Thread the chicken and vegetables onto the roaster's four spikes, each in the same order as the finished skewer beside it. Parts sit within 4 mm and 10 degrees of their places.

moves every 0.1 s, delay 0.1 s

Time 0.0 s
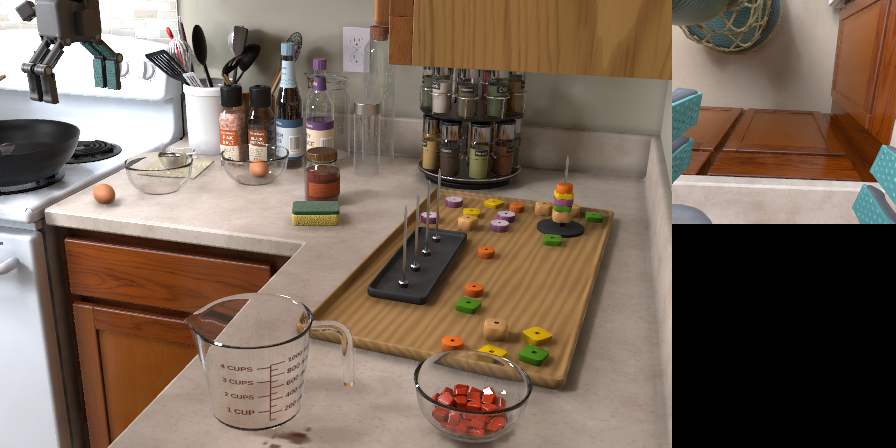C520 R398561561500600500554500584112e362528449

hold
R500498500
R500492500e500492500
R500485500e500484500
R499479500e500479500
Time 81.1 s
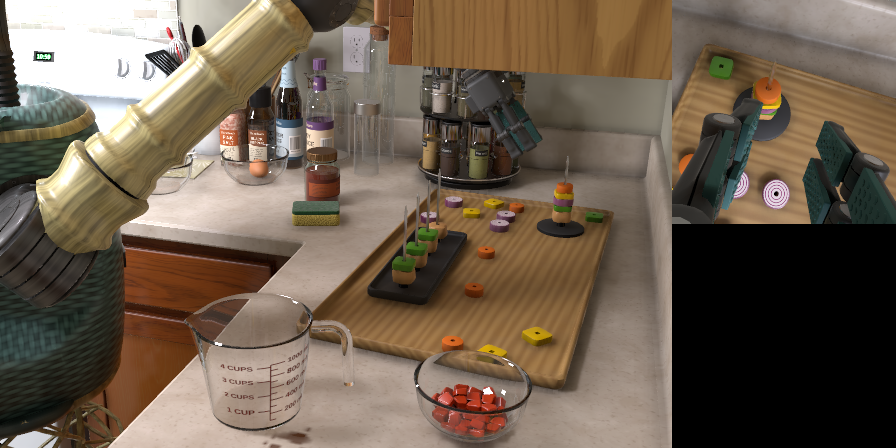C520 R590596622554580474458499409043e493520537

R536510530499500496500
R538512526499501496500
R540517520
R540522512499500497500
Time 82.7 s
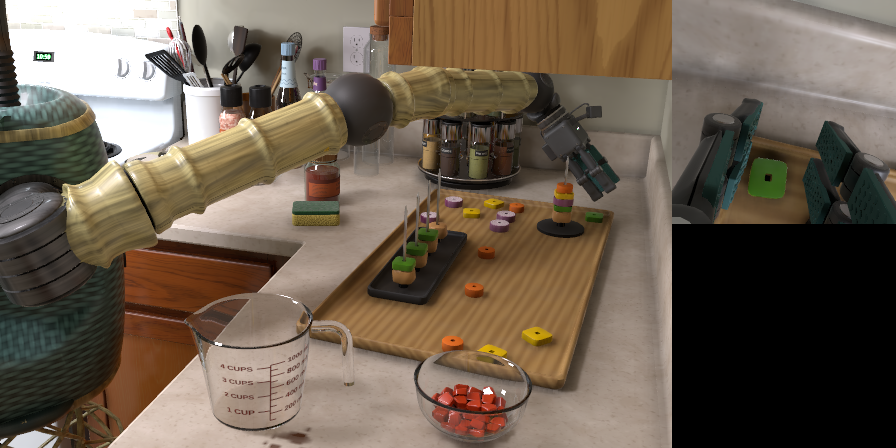C520 R631620629560574471457500410043e507569566

R500515500500500500460
R500518500500500500470
R500516500
R500511500
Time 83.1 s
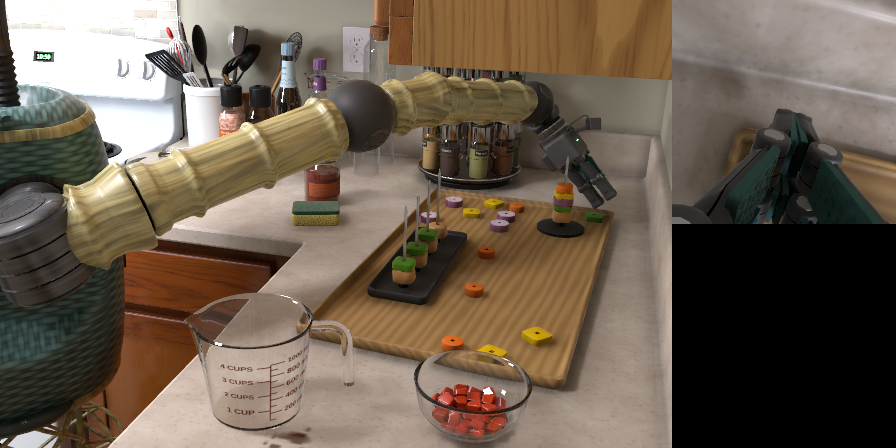C520 R632627629560574471457499410000e508571566

R500507500
R500505500
hold
R499502500
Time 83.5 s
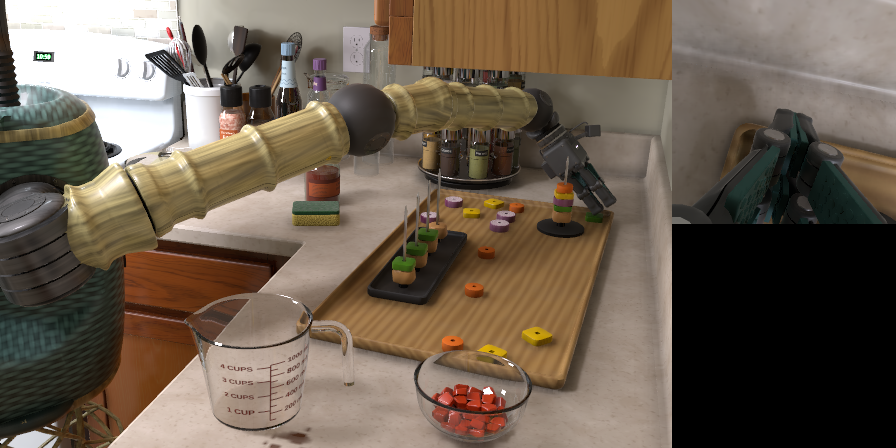C520 R632629629560574471457500410000e508573566

R497502501
R494502502
R489502503
R485502504
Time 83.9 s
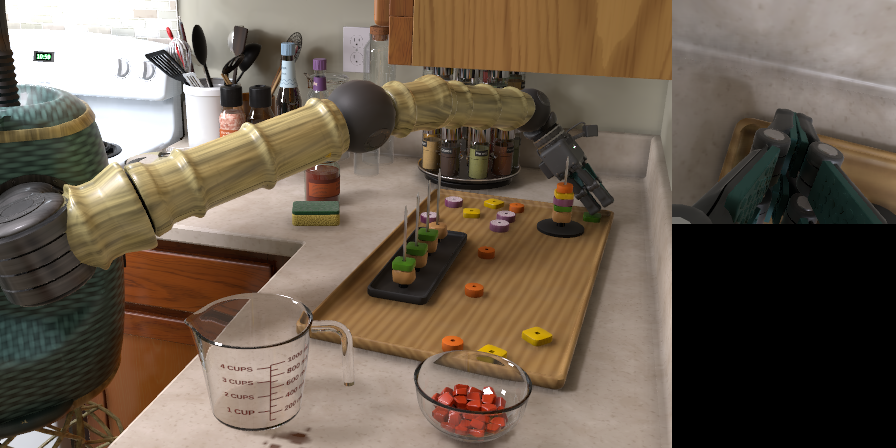C520 R630629630560574471457500410000e508571565

R484502505e495482497
R484502505e494483498
R483502505500500500500
R483502505
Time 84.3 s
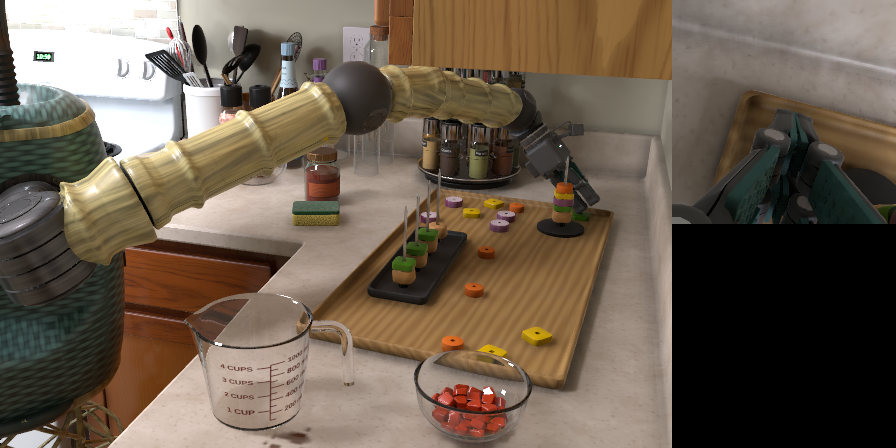C520 R623630632561574471457500410000e507564564

R484502505
R484502505
R483502505
R483502505
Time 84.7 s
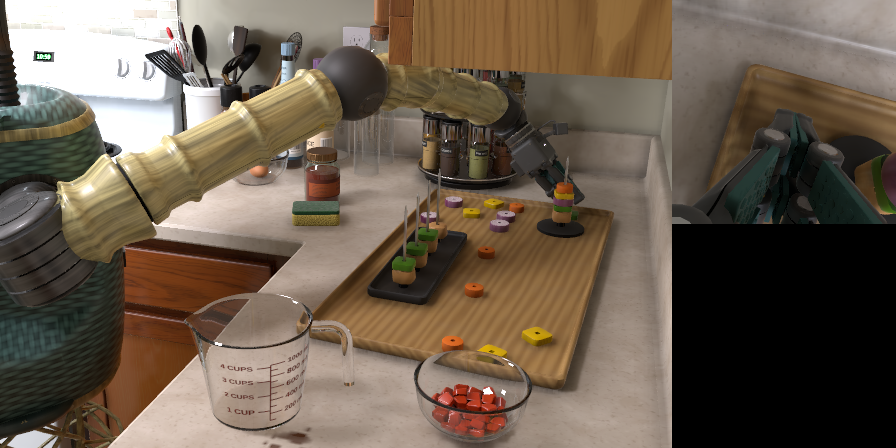C520 R616629634561574471457500410000e505558563

R484502504
R484502504
R485500504
R485498505
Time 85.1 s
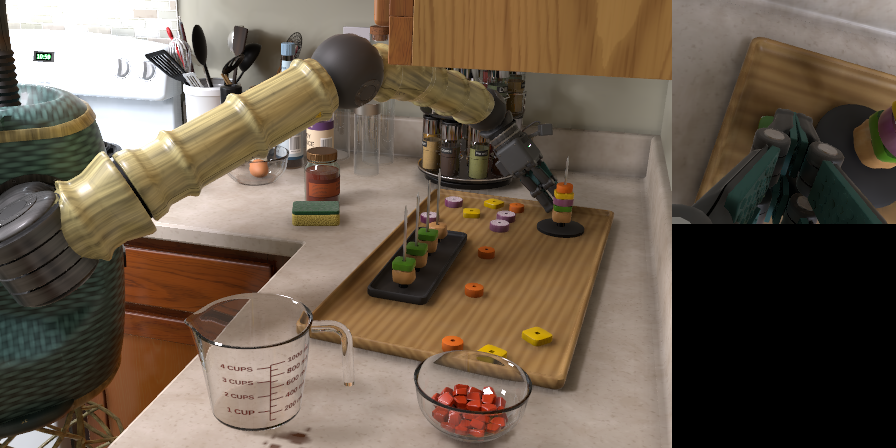C520 R609630636561574471457500410000e503553563

R488498504
R492499502
R496501501
R499499501
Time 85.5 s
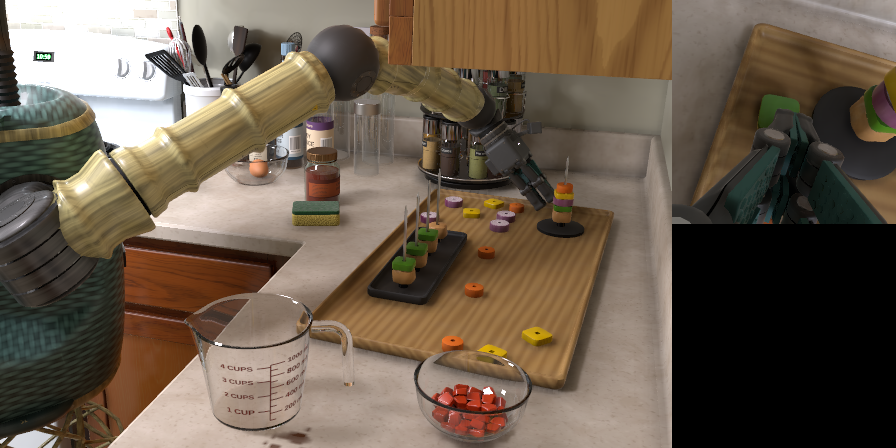C520 R605630637561574471457500410000e501550563

R500493501
R500487500500499501540
R500482499503497506540
R500481499505496511540
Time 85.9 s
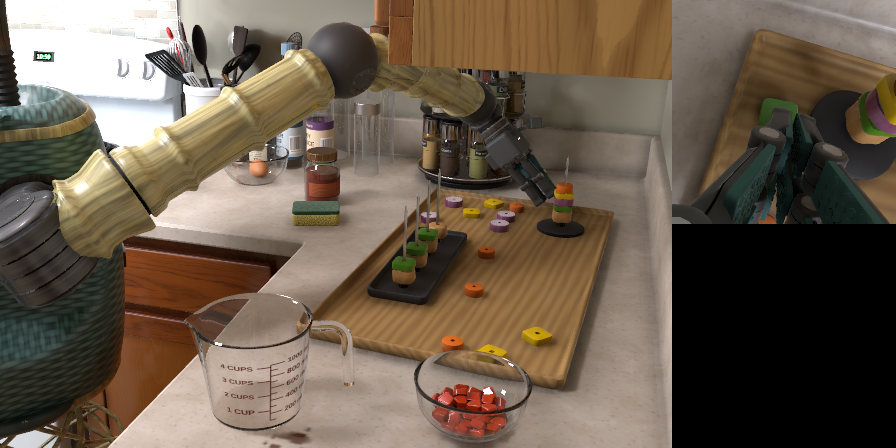C520 R604626638560575472458500409012e501549562

R501484498505495512500
R501490500505495512500
R500495500503497508500
hold
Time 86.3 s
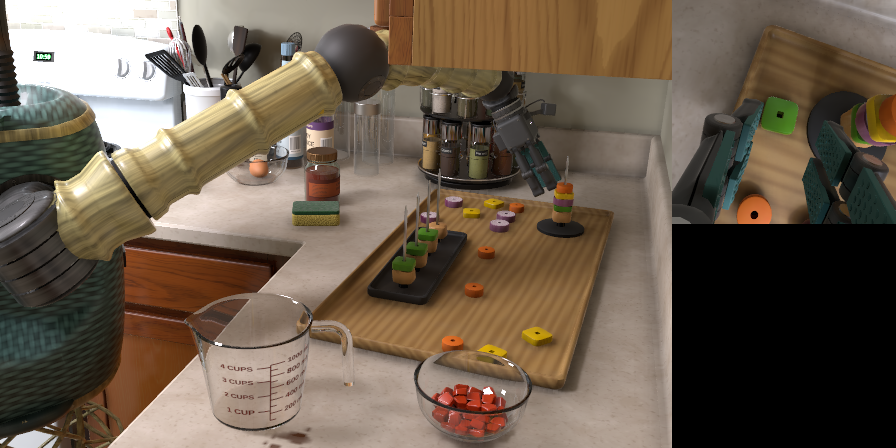C520 R605620637547586482464500407043e505548555

hold
R500500501
hold
R501500500500500500460
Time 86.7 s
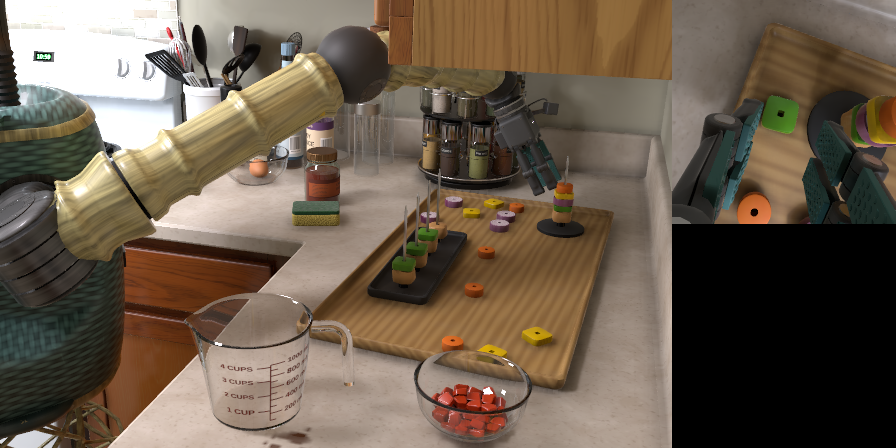C520 R605620637547587482465500406043e505549554

R505501498500500500460
R512503496500500500460
R524505493500500500476
R533507490
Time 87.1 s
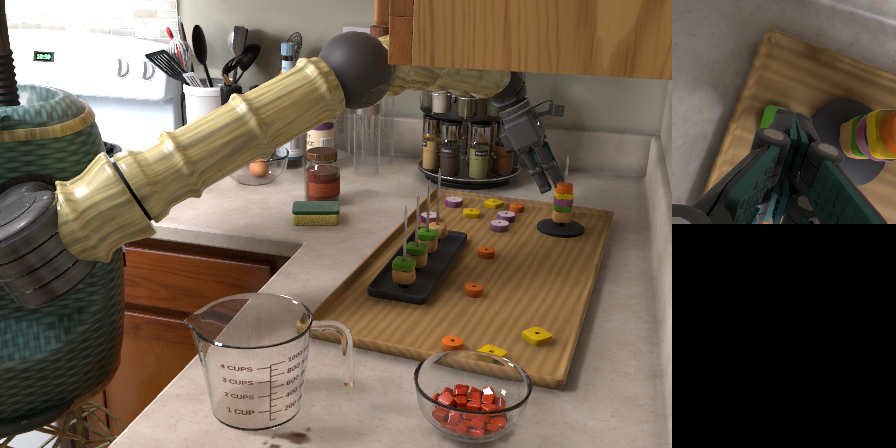C520 R609621636547587482465500406000e506551555

R536509489
R533510490
R522513494
R510517497
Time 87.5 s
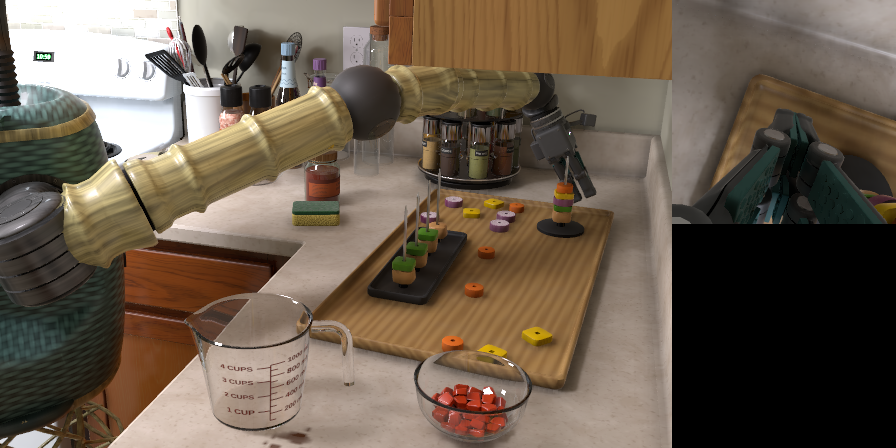C520 R623625631546587482464500407000e510564559

R503516499
R501511500
R500506500
R499502501
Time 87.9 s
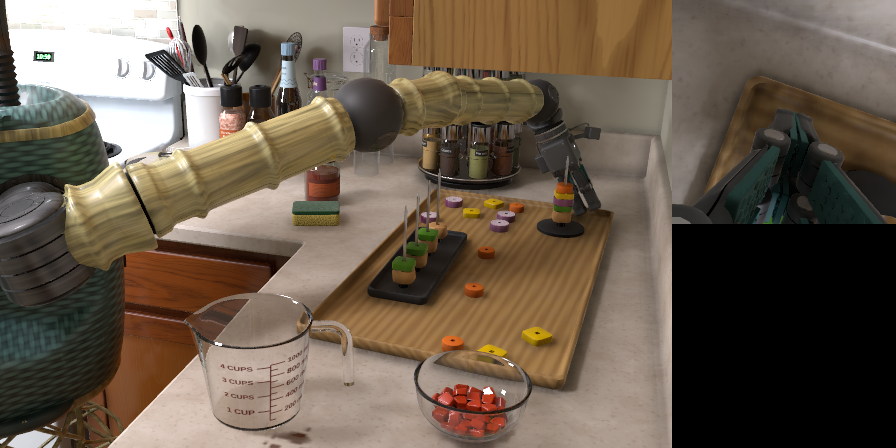C520 R625632631546587482465500406000e511569559

R497499501
R493499502
R489499503
R485500504
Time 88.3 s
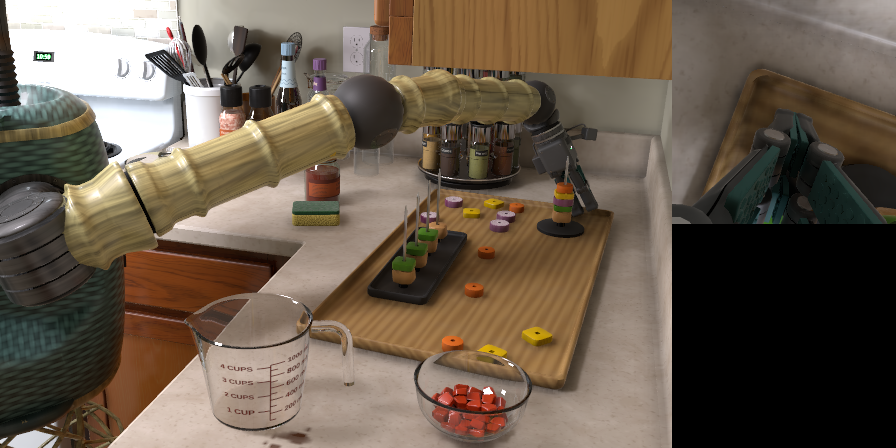C520 R623632632547587482465500406000e511568559

R483499505
R483499505
R483500505
R484500504e495486498
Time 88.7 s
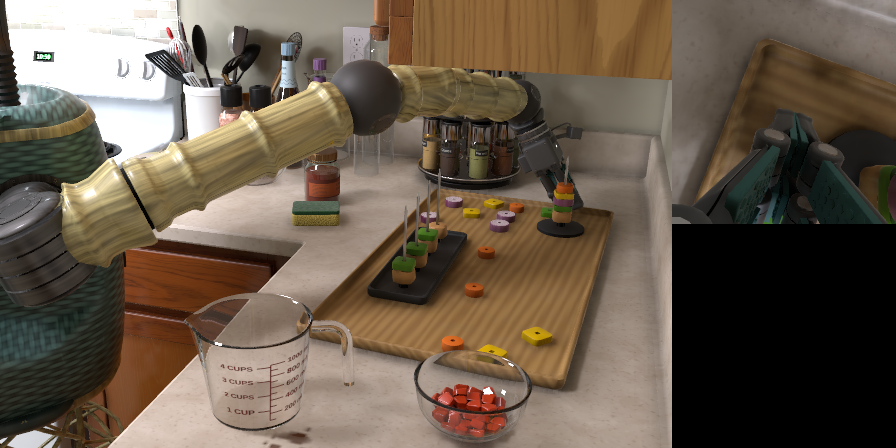C520 R616632634547586482465500406000e510562556

R487500503
R491499503
hold
R499499500
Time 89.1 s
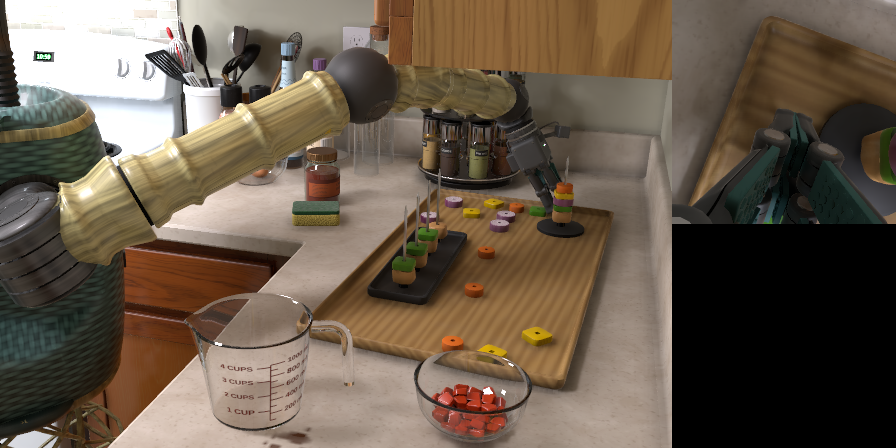C520 R611632635547586482465500406000e508557556

R501493500
R500485500
R494479502
R487477504500500500540
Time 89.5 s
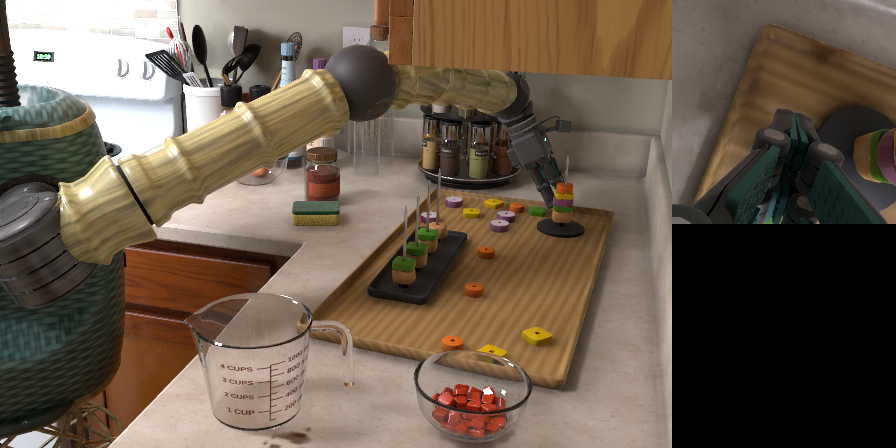C520 R611628635547587482465500406000e508556555

R484480506500500500540
R486487505500500500540
R492494503
hold
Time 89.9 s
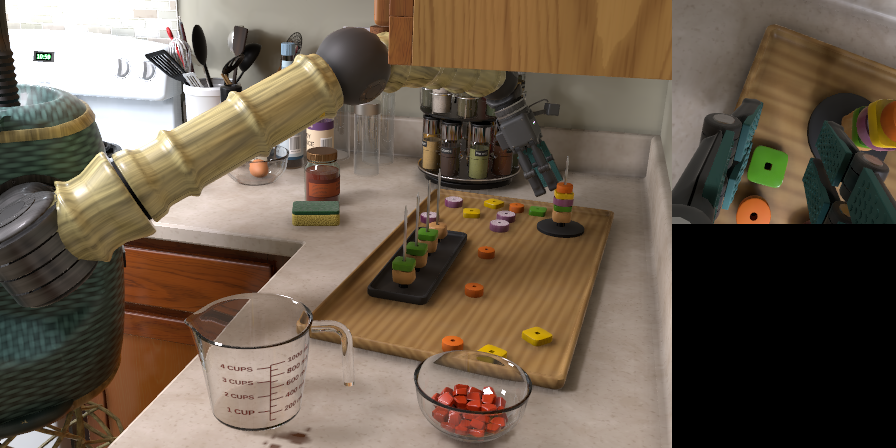C520 R605620637547586482465500406043e505550555

hold
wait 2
R500505501500501500500
R501511502500502500500
R501520502500502500500
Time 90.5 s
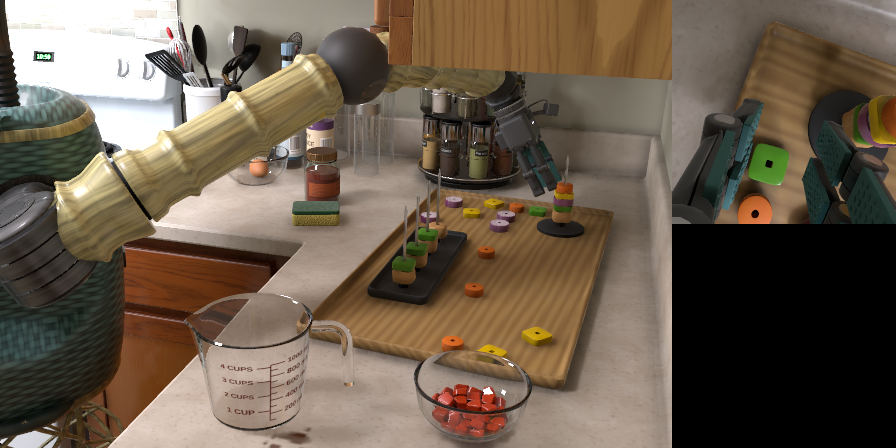C520 R605622638547587482464500407043e505550555

R501523501
R501520500
R500513500
R499507500
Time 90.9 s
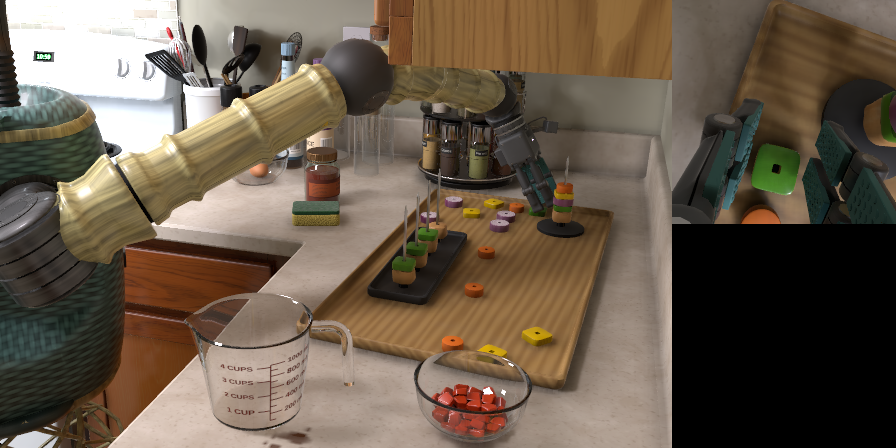C520 R606630638546587481463500407043e507554556

hold
hold
R500500500500501500488
R500500500
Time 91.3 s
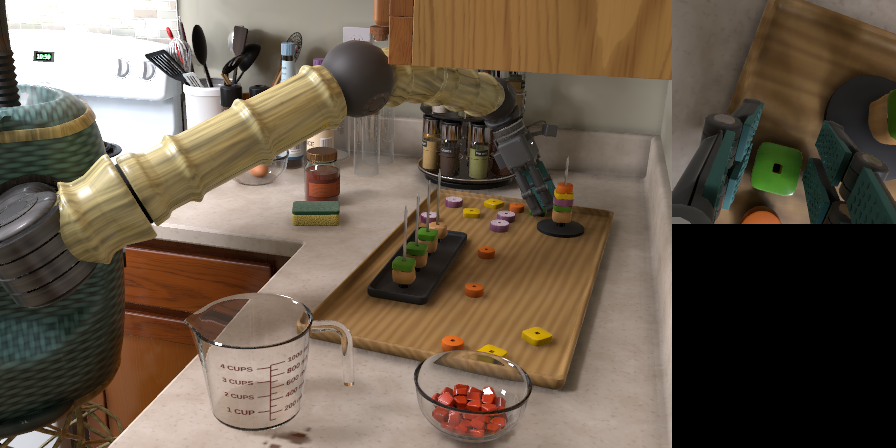C520 R606631638546587481462500407042e507555556

hold
hold
R500498500
R500493500
R500486500
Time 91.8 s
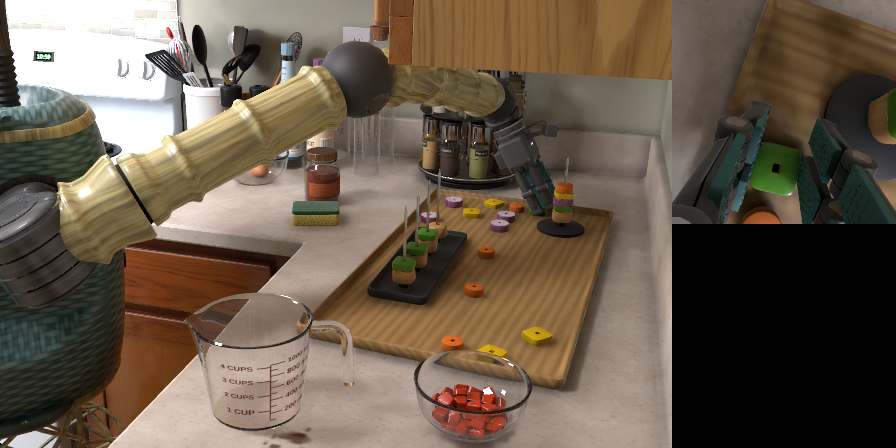C520 R606631638546587481462500408032e507555557

R499473500
R498461498
R493453494
R488452487
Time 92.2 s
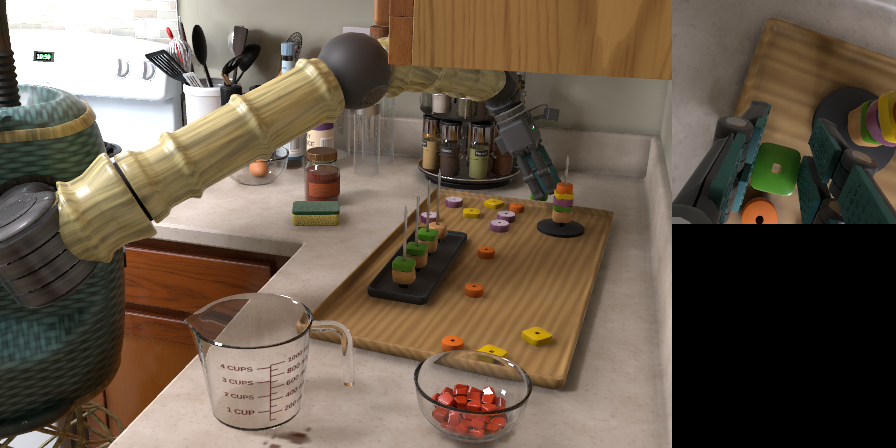C520 R605621638546587481462500408032e505550556

R480459478e489459472
R473469470e487454463
R467481463
R464491460500499501500
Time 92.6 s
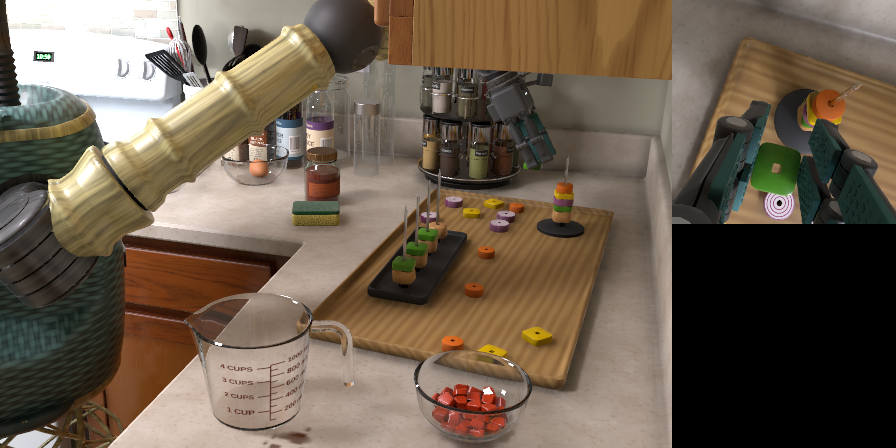C520 R597603629547586481462500407032e500533544

R464494460
R464491461
R464487461
R464483461
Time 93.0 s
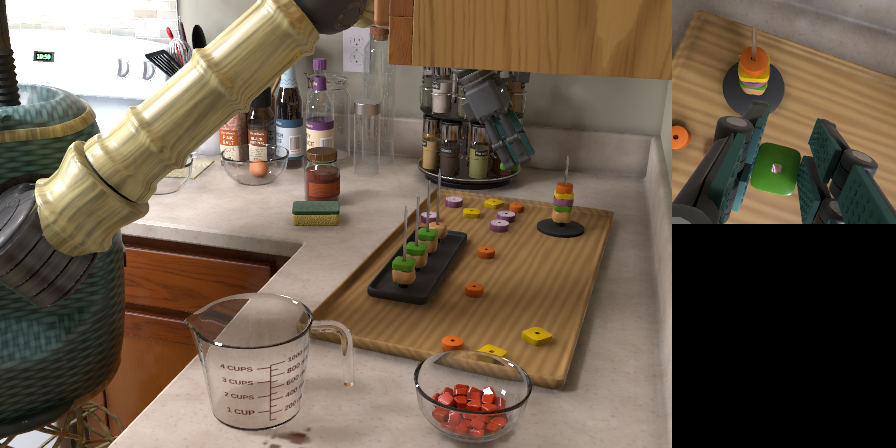C520 R582599612547586482463501407032e494518524

R468482464
R471483469499500501500
R479488477
R487493486
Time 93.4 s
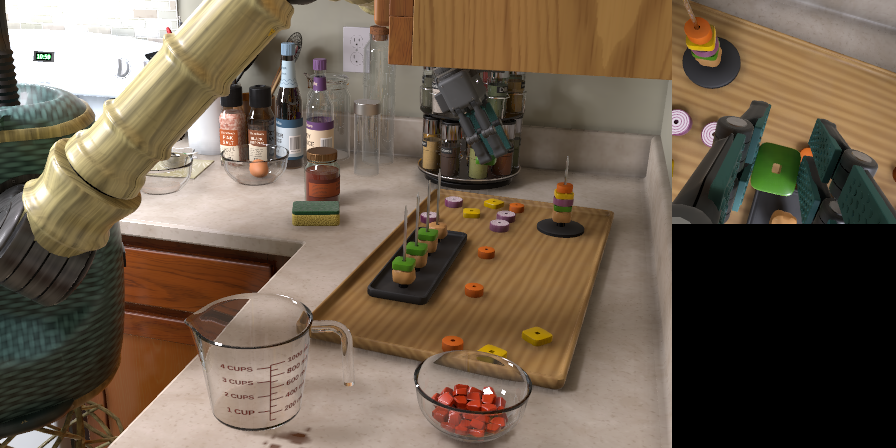C520 R567592597547586482464501407032e486507506

R495497494
R499499499
hold
hold
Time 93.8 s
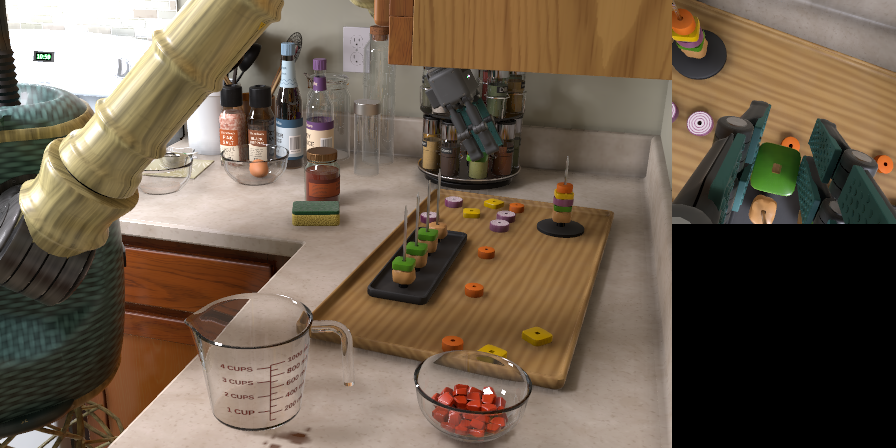C520 R564590593547587482464500407032e483505502

R494501501
R486502502
R474502503
R466503504
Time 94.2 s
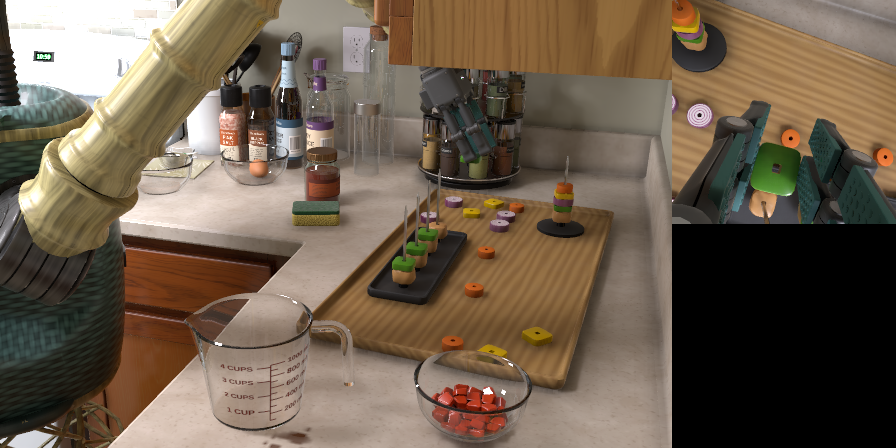C520 R560590594547587481463500407032e482504502

R469504504
R478507503
R489511502
R497514501
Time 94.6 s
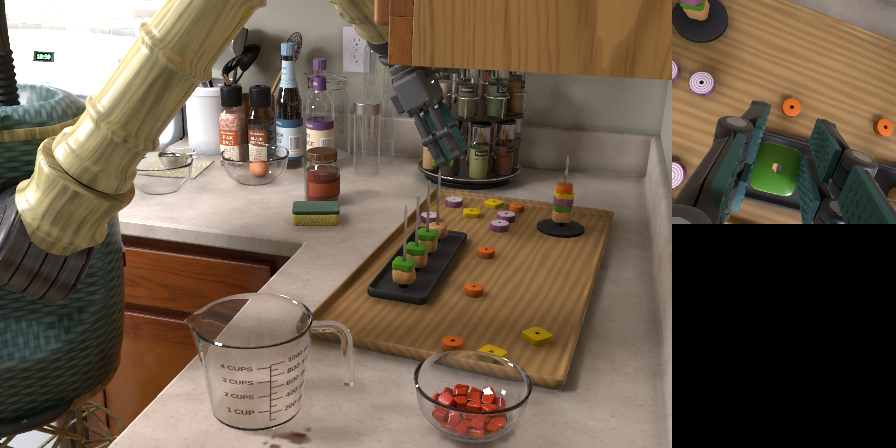C520 R548593595547586481464500407032e478501502

R499517500
R499521500
R500530500
R500539500
